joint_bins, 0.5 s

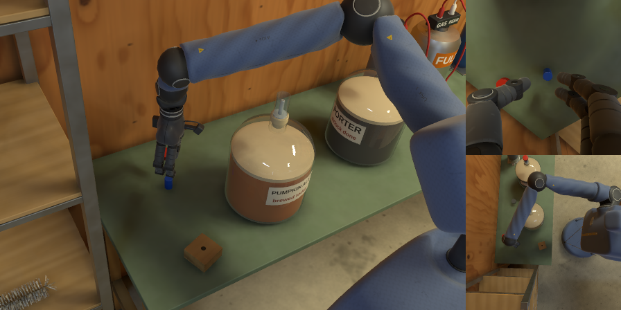R joints 113 -3 -117 84 -64 25 33, 775 198 796, 1 0 -100, -81 59 0, 44, tips 0 -34 176, 15 33 178, -15 33 178. Torso joints 487. Camera -181 530 1844, 62 -34 -71, -40 -91 9

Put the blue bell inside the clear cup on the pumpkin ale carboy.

118 125 126 126 130 120 131 74 128 128 128 128 128 128 128 128 128 128
